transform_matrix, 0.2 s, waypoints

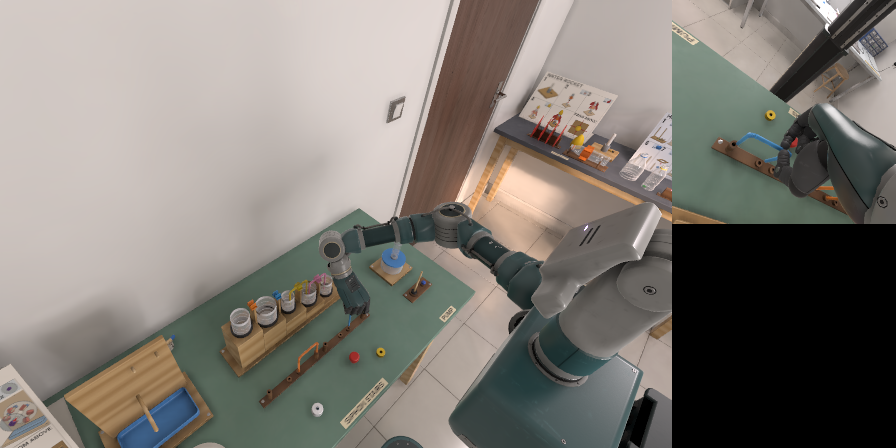R 458 -83 113, 0 0 -100, -100 3 0, 0, tips 17 37 106, 19 52 108, 7 43 64, -10 41 57, -21 41 52. Base. Camera 138 408 1005, 47 -54 -69, -70 -71 8
matrix: -0.034 -0.999 0.003 0.458 -0.999 0.034 0.000 -0.083 0.000 -0.003 -1.000 0.113; gripper: 0.000; thumb: 0.017 0.037 0.106; index: 0.019 0.052 0.108; middle: 0.007 0.043 0.064; ring: -0.010 0.041 0.057; little: -0.021 0.041 0.052
base: 0.000 0.000 0.000

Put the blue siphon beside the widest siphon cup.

matrix: -0.207 -0.978 0.009 0.472 -0.978 0.207 -0.005 -0.069 0.003 -0.010 -1.000 0.133; thumb: 0.019 0.042 0.103; index: 0.020 0.048 0.105; middle: 0.007 0.044 0.063
base: 0.000 -0.001 0.000
